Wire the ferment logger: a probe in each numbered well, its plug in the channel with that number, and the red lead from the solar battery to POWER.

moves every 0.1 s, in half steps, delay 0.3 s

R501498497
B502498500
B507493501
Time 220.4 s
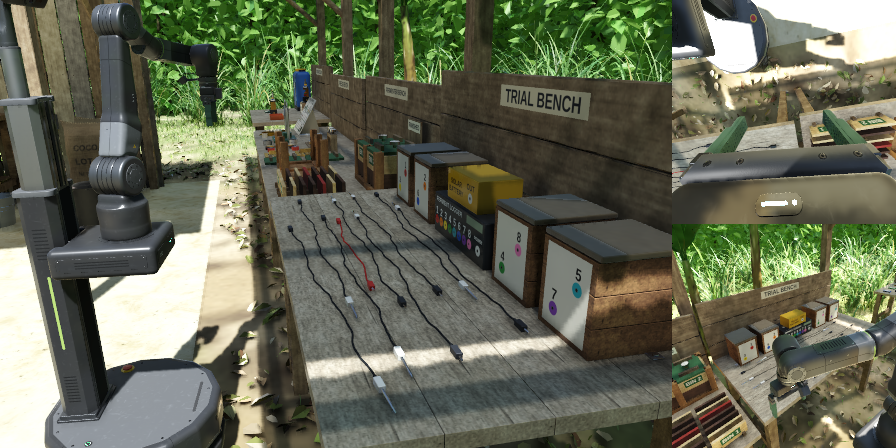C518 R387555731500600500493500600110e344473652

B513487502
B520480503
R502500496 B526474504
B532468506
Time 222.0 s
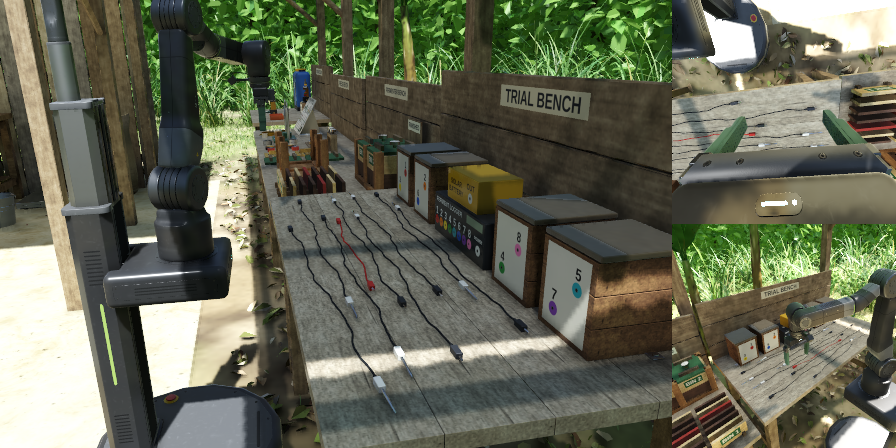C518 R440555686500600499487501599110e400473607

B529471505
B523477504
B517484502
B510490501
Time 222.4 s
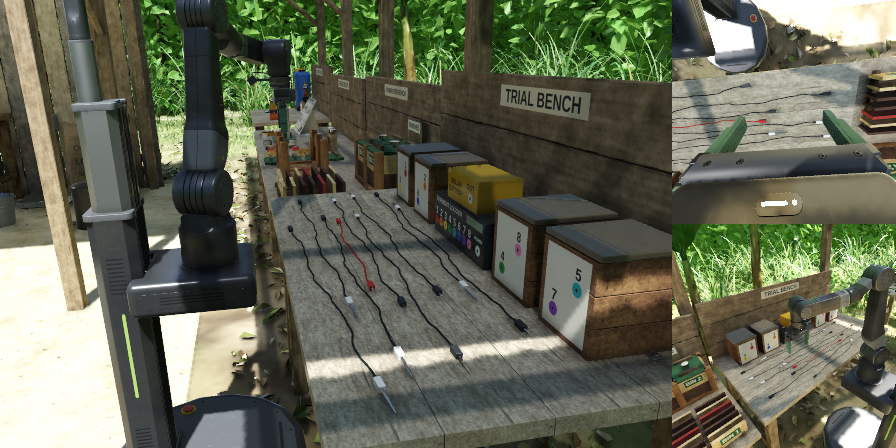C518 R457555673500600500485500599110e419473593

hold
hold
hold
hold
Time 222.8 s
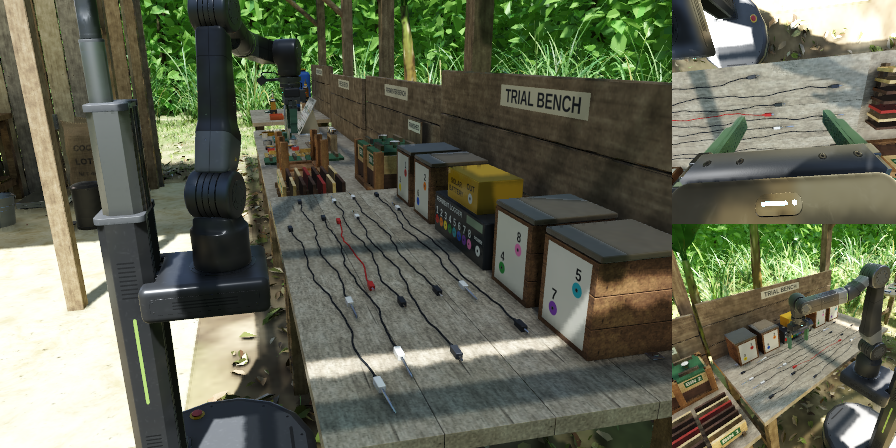C518 R464555668500600500484500599110e427473586

hold
R501500497
R501508497e500510500
R501522497e500524500
R501536497e500536500
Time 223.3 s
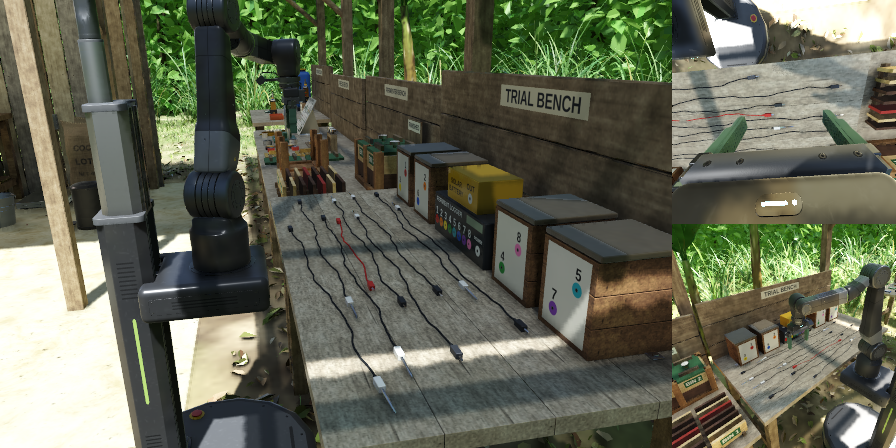C518 R463555668500600499484501599110e427473586

R499546498e501542502
R499552498e501544502
R501546497e500542500
R501542497e500540500
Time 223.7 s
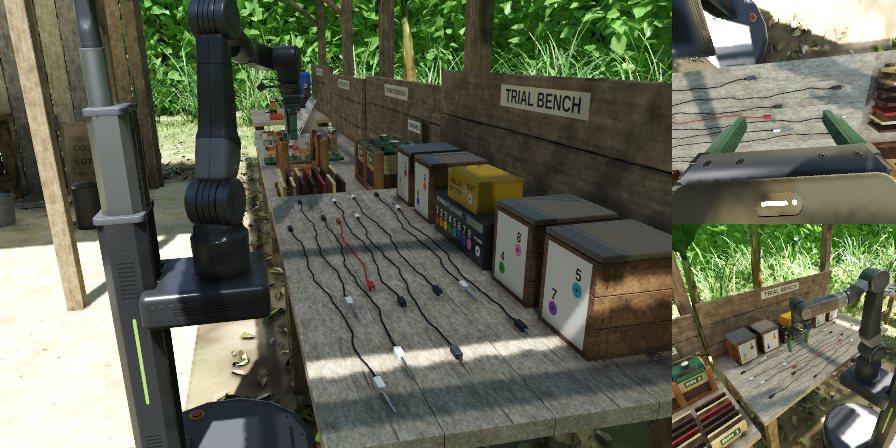C518 R463562668500600499484501599110e427477587

R501538497e500540500
R501538497e500540500
R501536497e500540500
R499536498e500540500
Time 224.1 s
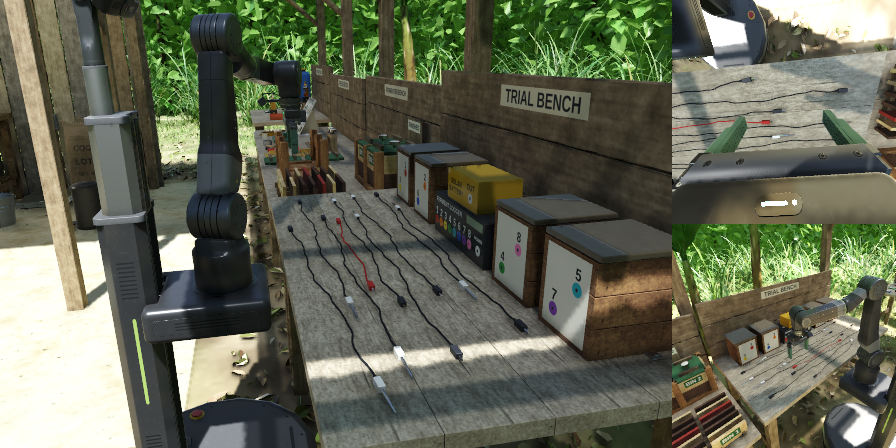C518 R463572668500600499484501599110e428487587

R499536498e499540498
R501528497e498540497
R501514497e500526496
hold
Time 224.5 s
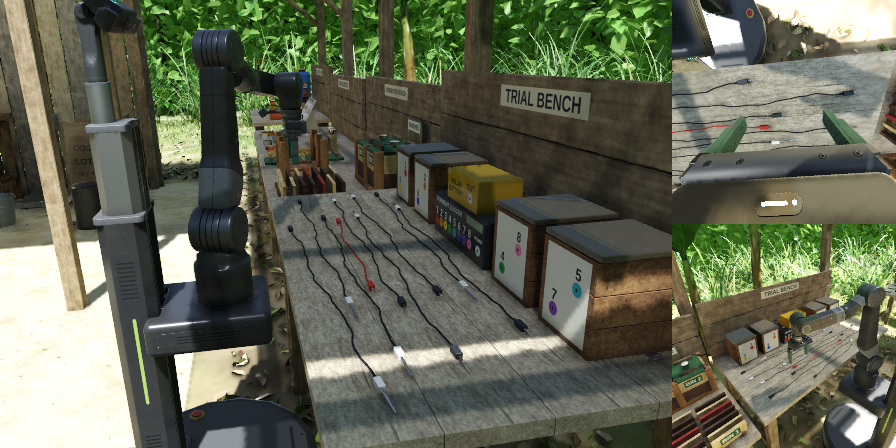C518 R463580668500600499484501599110e428495587

hold
hold
hold
R507502489500502500460
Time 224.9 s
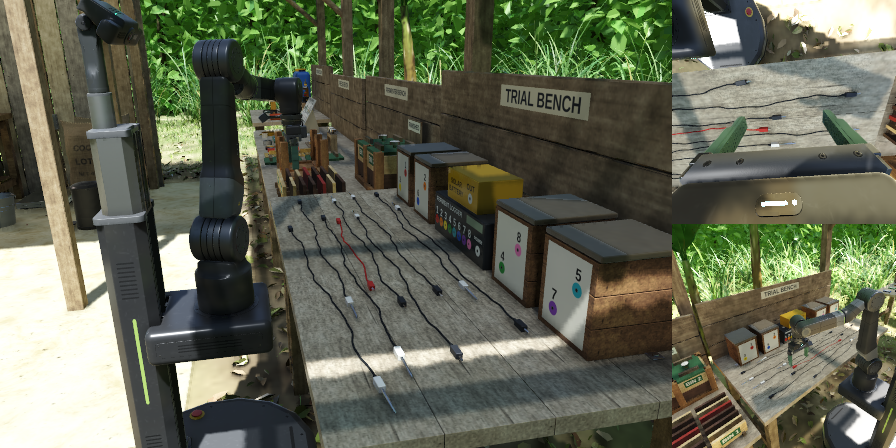C518 R463583668500600500484500599110e427501586

R515504478501504497460
R530506460501508495460
R543510443501512490500
R559516422500516488460
R568520407501520486460
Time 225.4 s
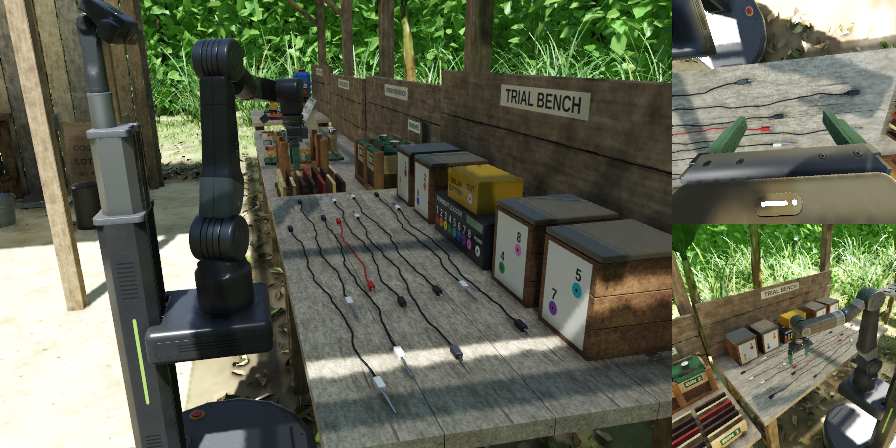C518 R465584666501600500486500599110e427501585

R574522397501522486460
R576522393500522484477
R579522394497522483500
R579522394497522483500
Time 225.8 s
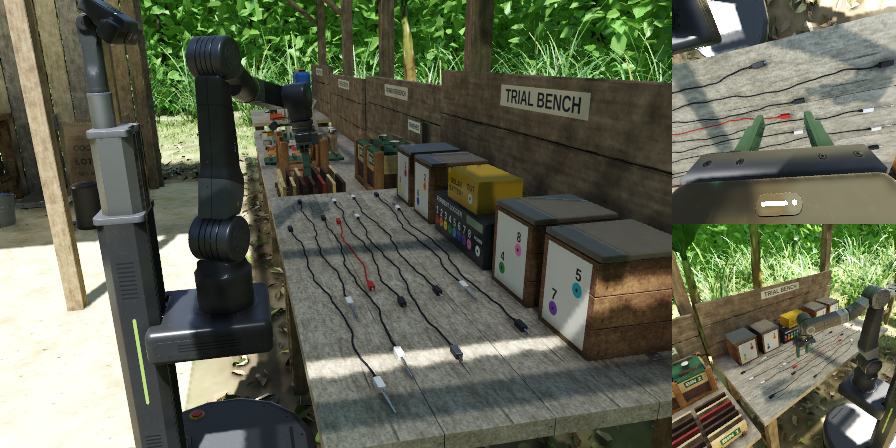C518 R477587651509600500498500600046e427499576

R578522392497522483500
R578522392497522483500
R578522392495522484500
R578522392495522484500
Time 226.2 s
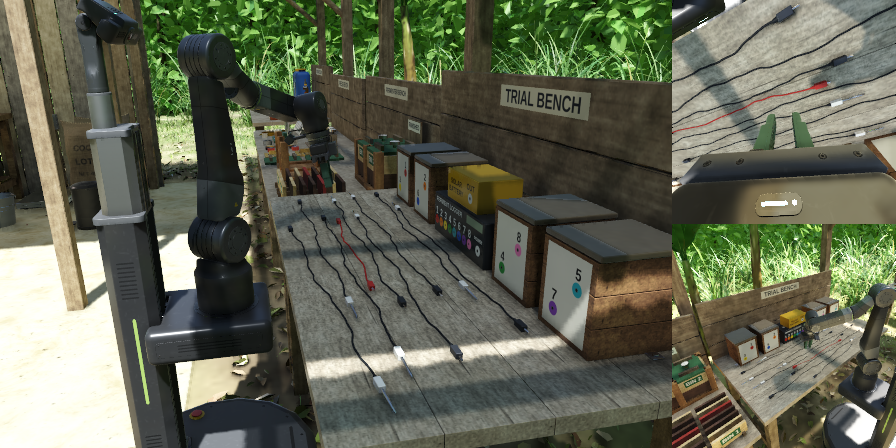C518 R491592631518598498512500599023e424499568

R576520393495522484500
R572520398494520485500
R562516415493518488500
R549514432494516490500
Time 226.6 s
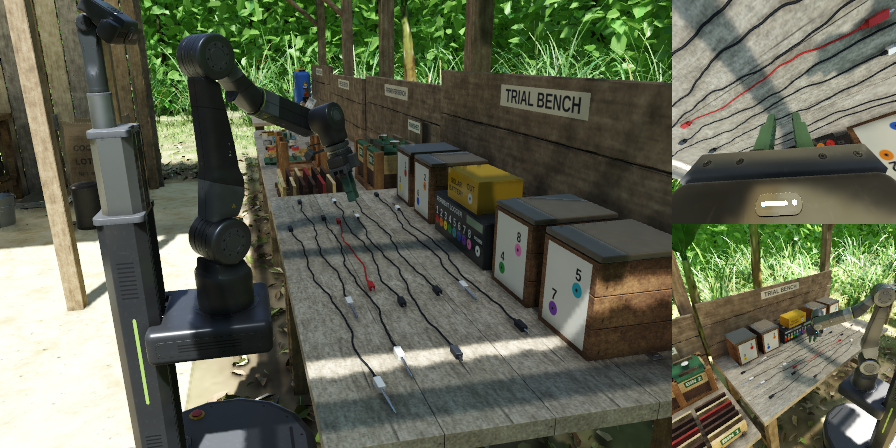C518 R511597605530595491530500595023e425499566

R533508453495510491500
R521504472497506495500
R511502487
hold
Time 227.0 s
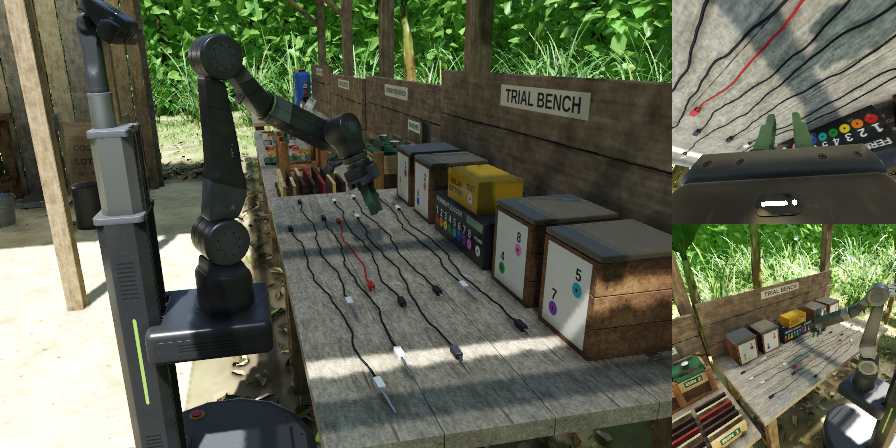C518 R524601586536592483543500590023e430499569

hold
hold
hold
R504500491500504500500
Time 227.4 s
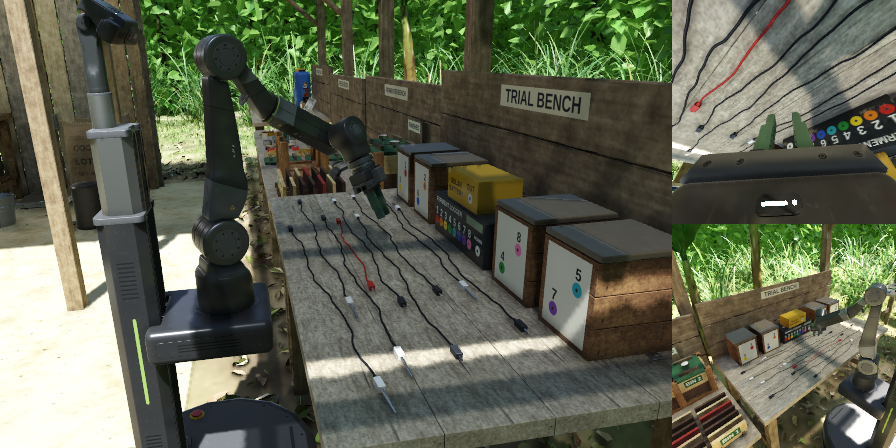C518 R527602582537591481545500589023e432499569

R513502479500508500500
R525504460500516500500
R536504442500526500500
R546508420500536500500
R557508404499542498500
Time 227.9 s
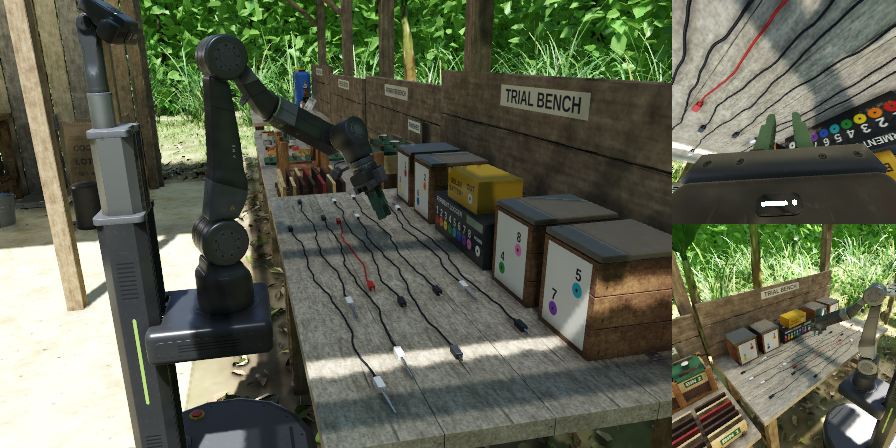C518 R528602580537591480548500588023e433499570

R563510394499546498500
R566510390500548500500
R566510390500550500500
R564508391497550499500
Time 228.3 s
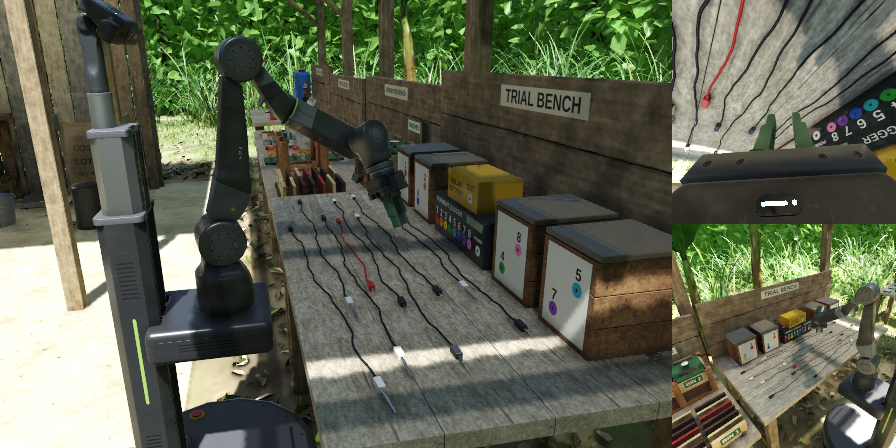C518 R538603564531591472568500573023e444501571

R563510394497548499500
R559514403499544498500
R551524424499534498500
R538532450497524499500
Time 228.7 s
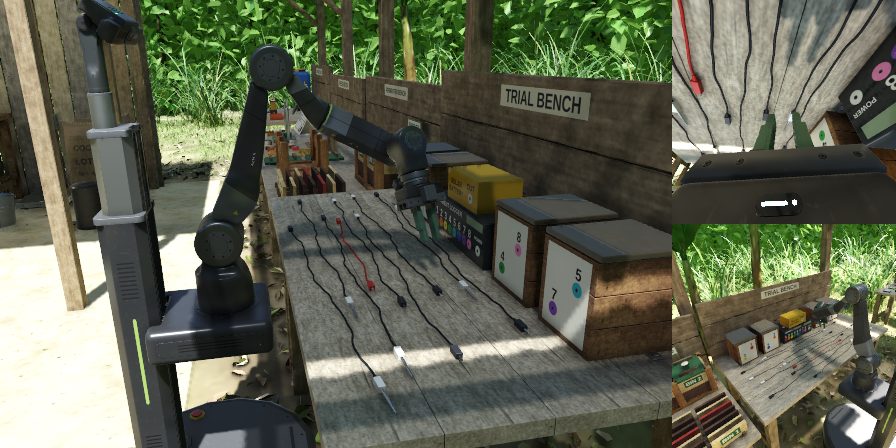C518 R553606540518591463590500544023e463506568

R525532476497512499500
R514524492499504498500
R504510500
hold
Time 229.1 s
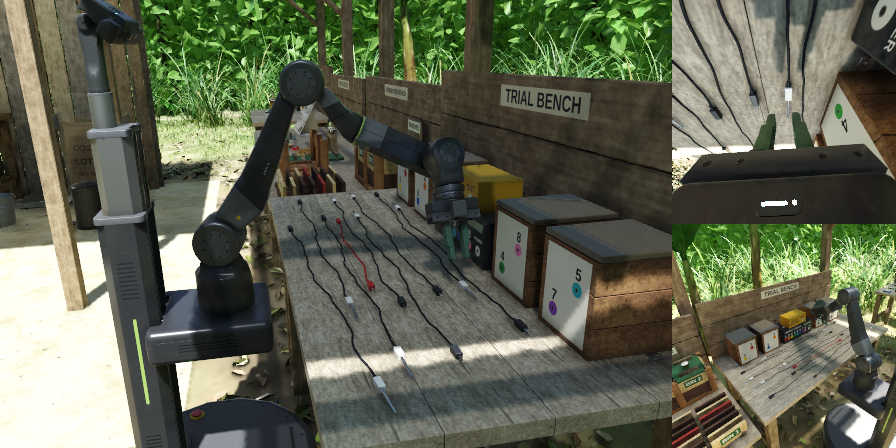C518 R564611523508591459598500519023e480515563

hold
hold
hold
hold
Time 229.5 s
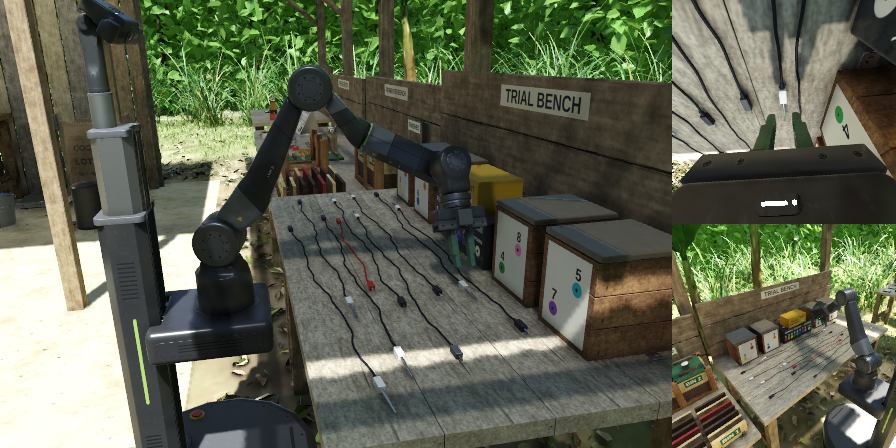C518 R566615522507591458599500517023e483517563

R497496502
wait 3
R498506501
R497512502500502500500
R497524502501504502500
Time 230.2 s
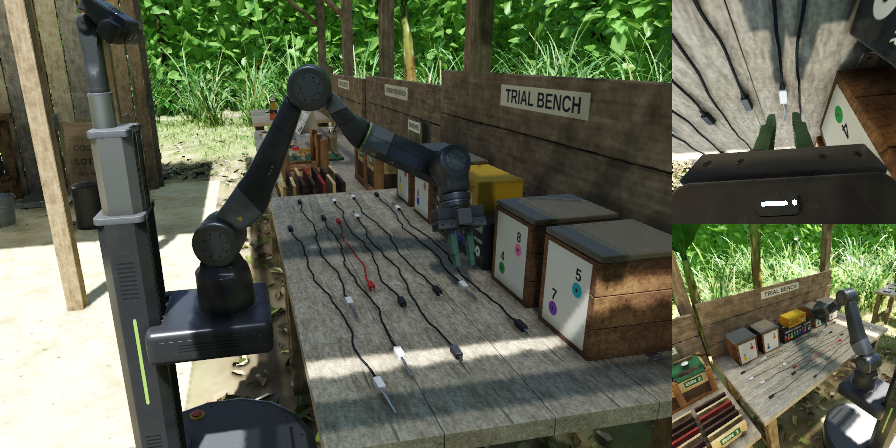C518 R566614523507591458599500517023e483517563

R498534504
R499538503500502500500
R497534502
R498524501500502500500
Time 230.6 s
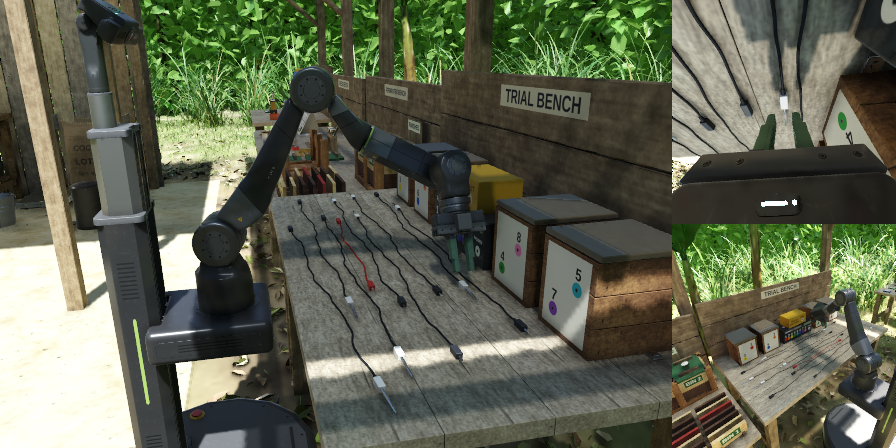C518 R566618523506591459599500515023e484518563

R498514501
R498508501
hold
hold
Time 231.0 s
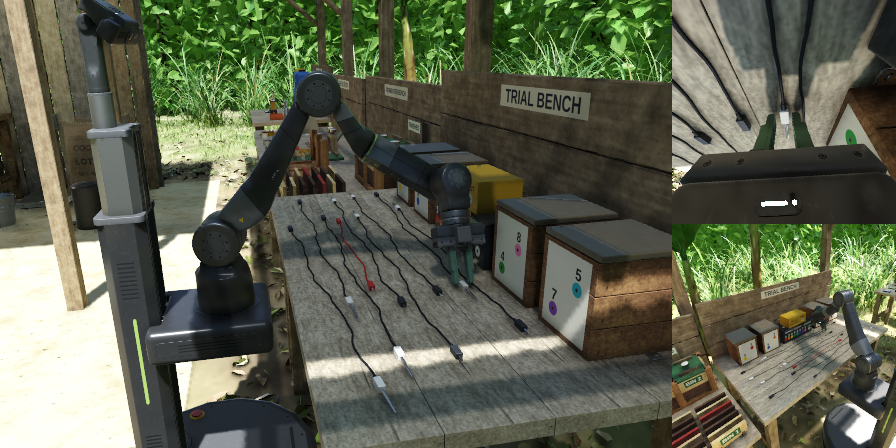C518 R566625523505591458599501514023e488521563

R498498501500500500477
hold
hold
hold
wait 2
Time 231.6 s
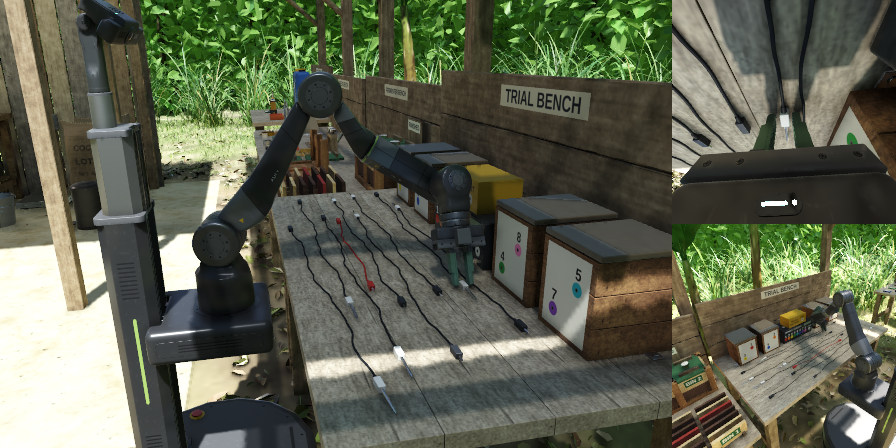C518 R566626523505591458599501514023e488521563

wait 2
R497488502
R493474504
R486454508499496498500
R482438508499490498500
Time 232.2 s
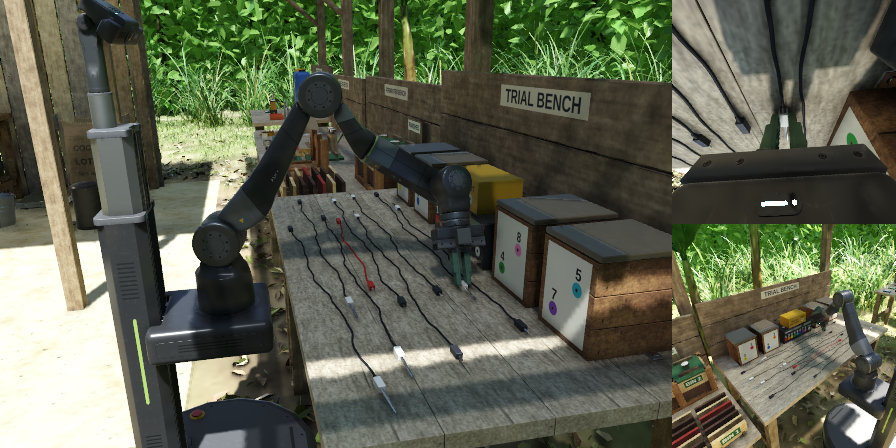C518 R566626523505591458599501514012e488521563

R480436505500472500500
R481448499501452502500
R483470494500442500500
R487486489500440500500
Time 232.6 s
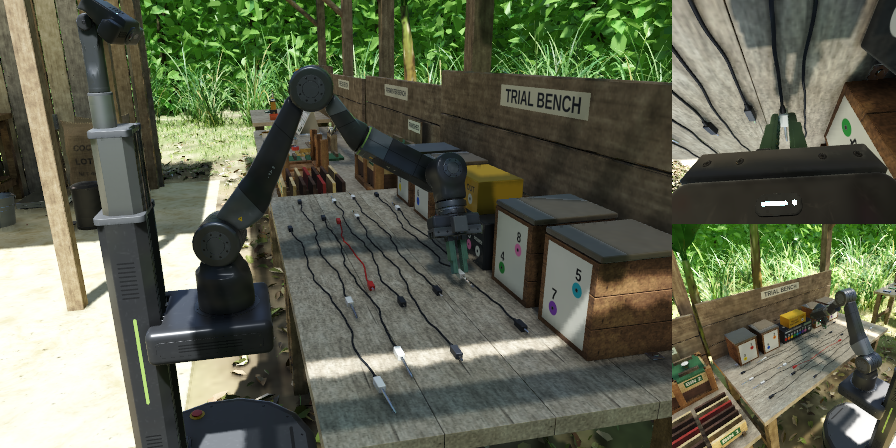C518 R563617525508591458598500517012e482516564

R488496488500438500500
R488498488500438500500
R488498488500438500500
R487500489500438500500
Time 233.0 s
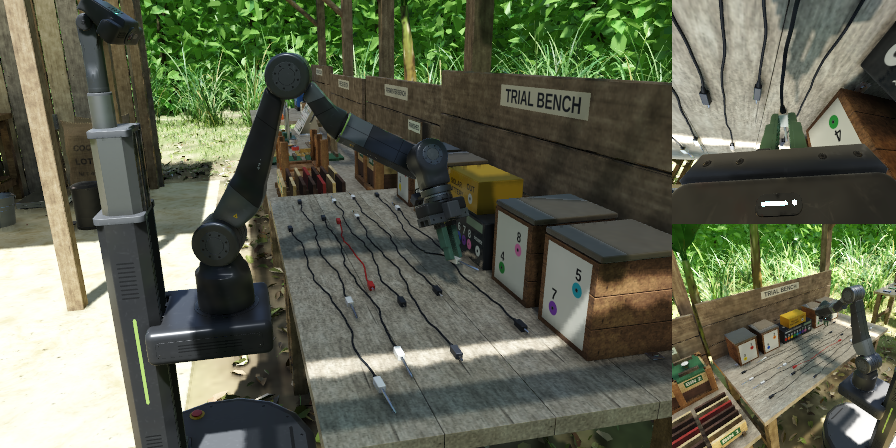C518 R560610523523591465584500555012e470510562

R488500491500438500500
R488500491500438500500
R488500491500438500500
R492500493500438500500
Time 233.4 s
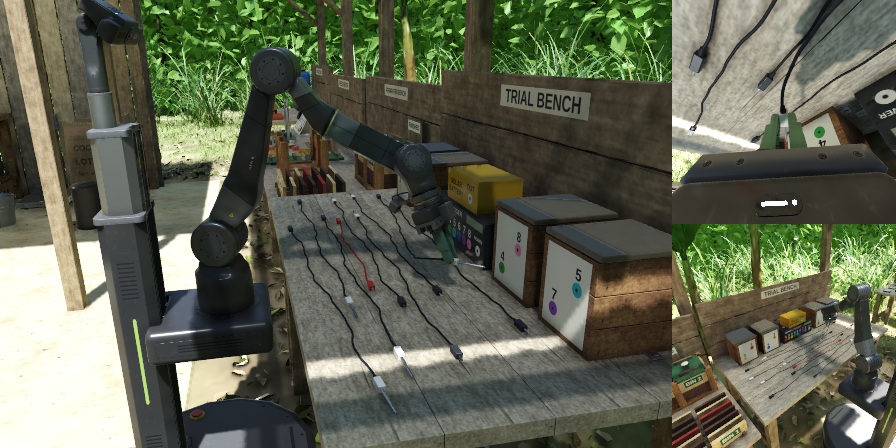C518 R558610521535591477555500584012e464507559

R502506496500446500500
R515512498499456498500
R530516503499472498500
R539518507500488500500
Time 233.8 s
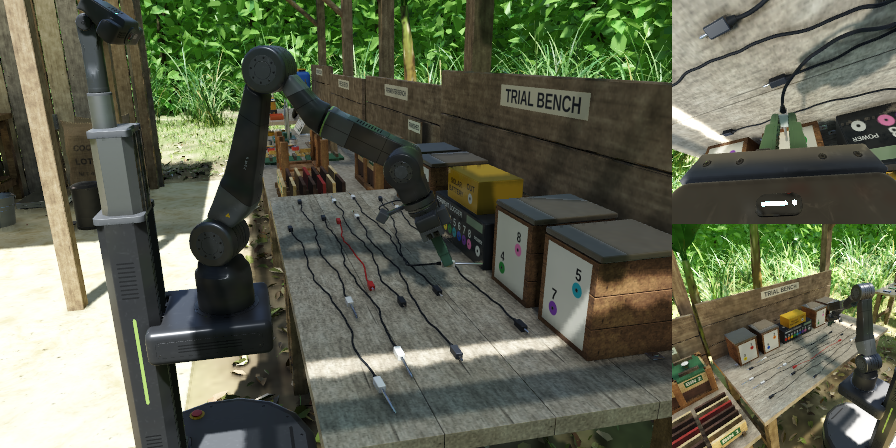C518 R556610519542591498506499600012e462506554

R540516509
R536512507
R526506505499500498500
R518500503
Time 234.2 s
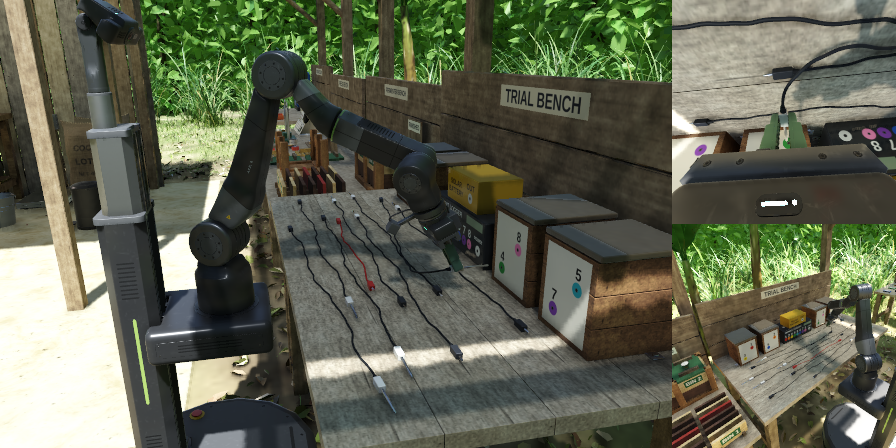C518 R562614519542591508484499599012e468510551

R514498504
R511498503
R511498503
hold
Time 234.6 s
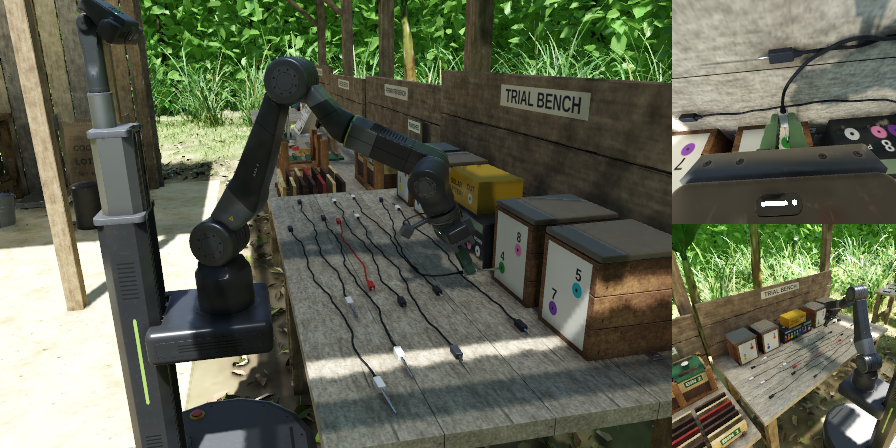C518 R569616520542591507484500599012e474512551

hold
hold
R518498503
R537498508
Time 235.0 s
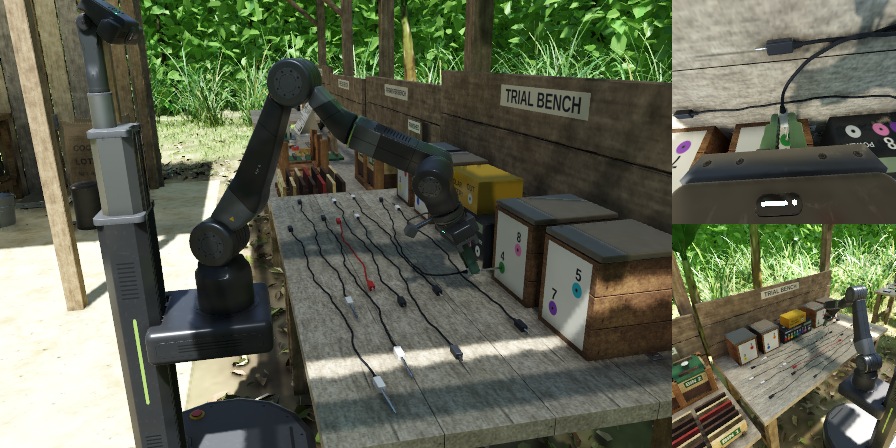C518 R571616521542591508483500599012e475513551

R545498511
R542498508
R543498507500500496500
R545498506500500493500
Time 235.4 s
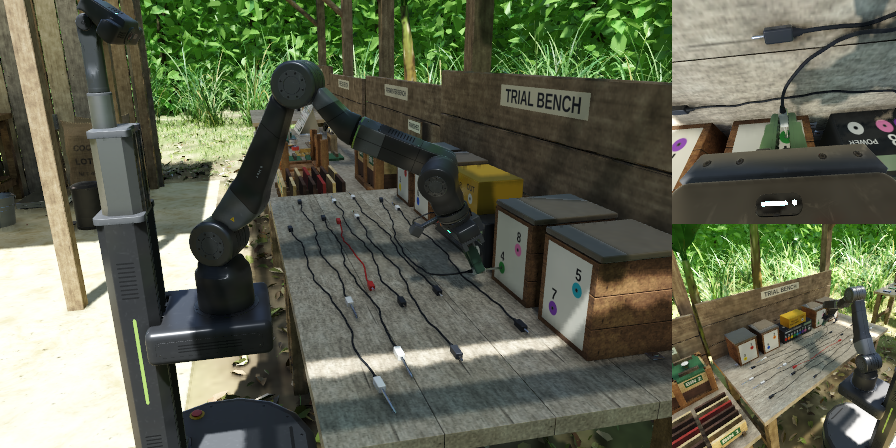C518 R575616522542591507484499599012e478515551

R538500506
R531500505500500493500
hold
hold
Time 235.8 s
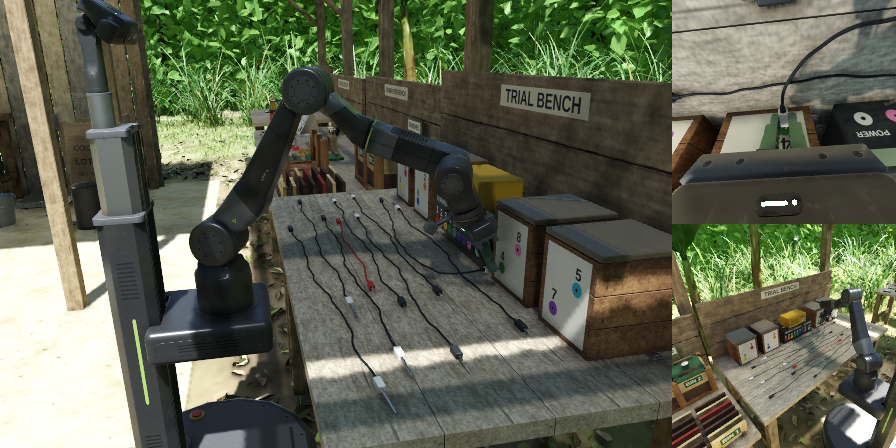C518 R582616523540591507484499599012e483518551

R504498500500500496500
R492496498499500498500
R490496499
hold
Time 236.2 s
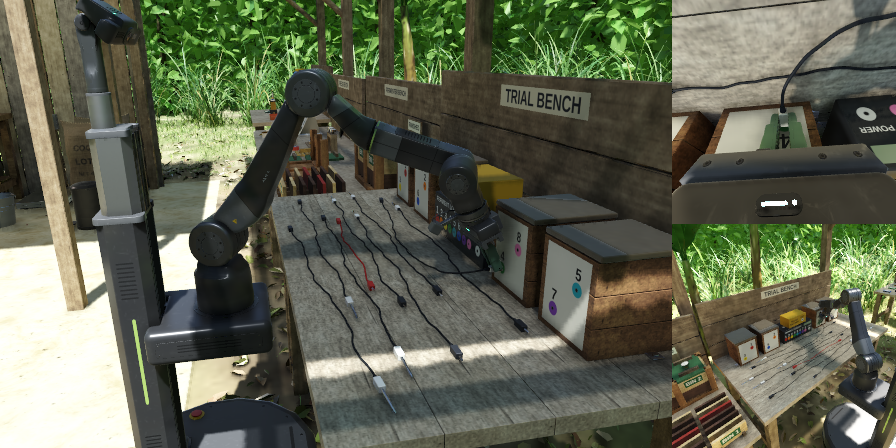C518 R584616523541591508483499599012e485519551

hold
R497496502
hold
R496496500
hold
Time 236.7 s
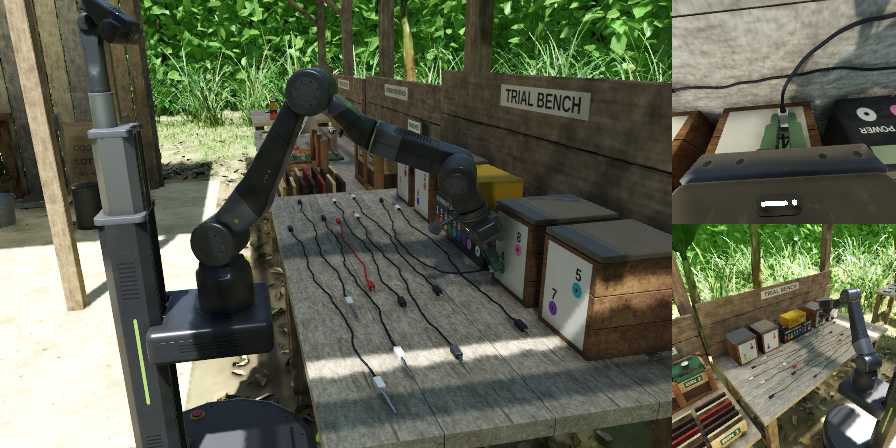C518 R584616523541591507483500599012e484518551

R496496500500500500511
hold
hold
hold
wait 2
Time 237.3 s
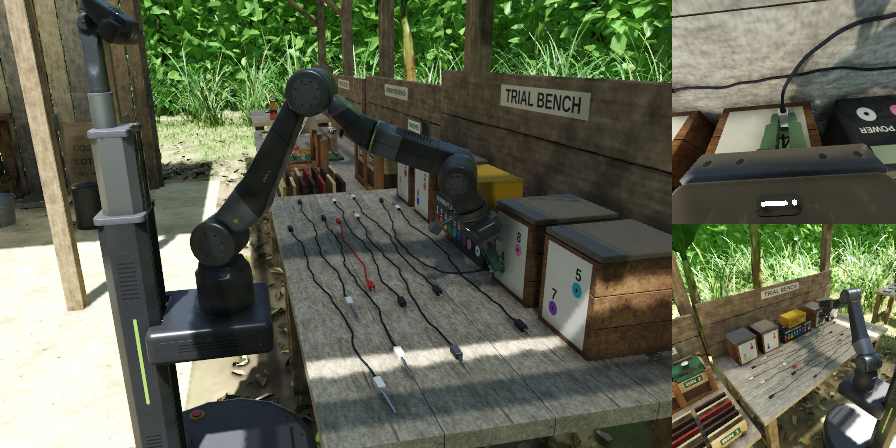C518 R584616523541591507483499599012e484519551

hold
R490492499
R480482498
R470466497
R462450499
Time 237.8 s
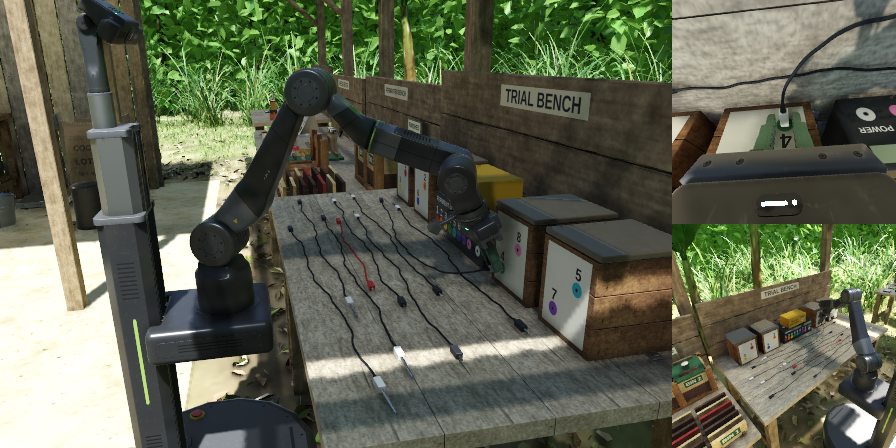C518 R583616523541591507483500599023e484518551

R454444524500494500500
R450450557500486500500
R458468591500480500500
R468490616500476500500
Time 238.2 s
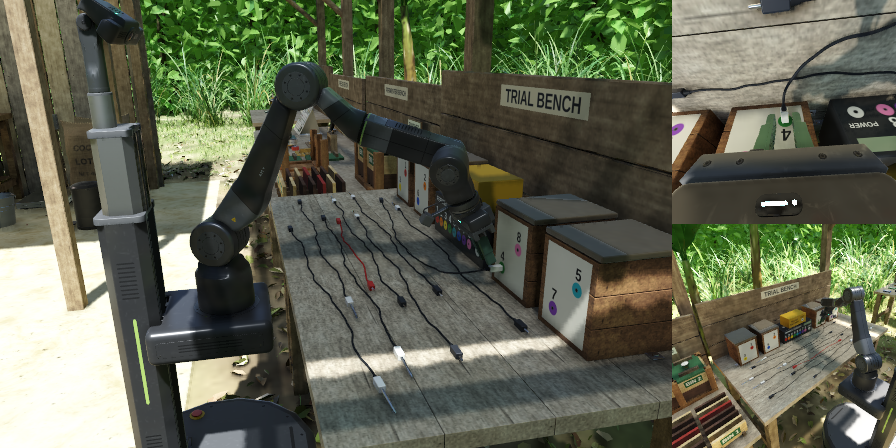C518 R578609522541591507484500599023e477514552

R475502628500474500500
R475502628500472500500
R474500626500472500500
R474502626500474500500
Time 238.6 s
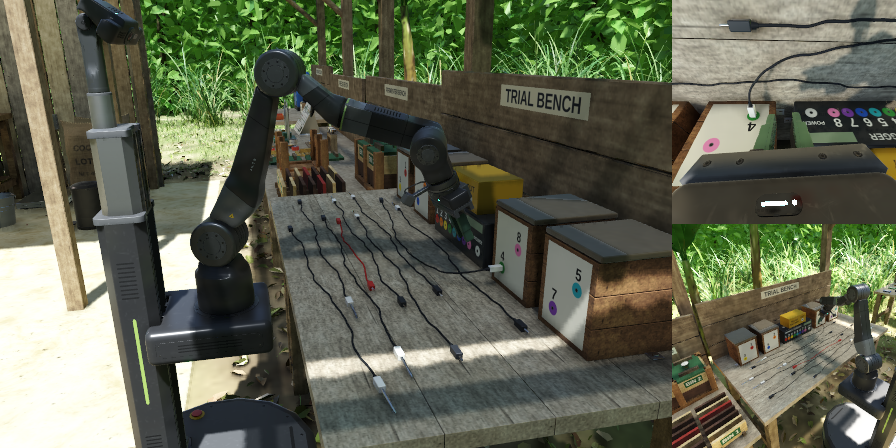C518 R569603540540591513470500595023e466508559

R474502626500474500500
R476502625502472499500
R476502625503472501500
R474500626503472501500
